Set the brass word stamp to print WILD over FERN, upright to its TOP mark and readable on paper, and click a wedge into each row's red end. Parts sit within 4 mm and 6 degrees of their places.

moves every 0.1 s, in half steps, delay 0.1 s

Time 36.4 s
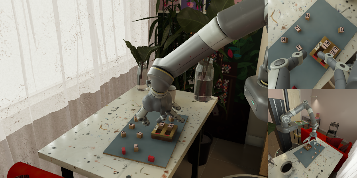C522 R516632485485590541590496543030t500472675i530625657m500526678r470618662e589506414

R468500458498422499500
R467500459498424499500
R470500465497434501500
R476498471497444501500
R479500474498450499500
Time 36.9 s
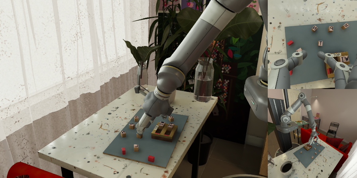C522 R507632474463590523544495590030t500472675i530625657m500526678r470619662e586489437

R479506476498454499500
R480514478498456499500
R481518481498458499500
R482520484496466499500
R486522485496474499500
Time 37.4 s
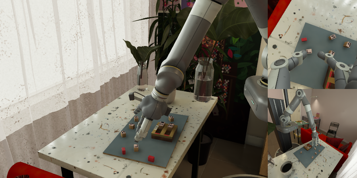C522 R502635468458590508507495600030t500472675i530625657m500526678r470619662e580486455

R492518491497484501500
R499508497
R502502501498500499500
hold
hold
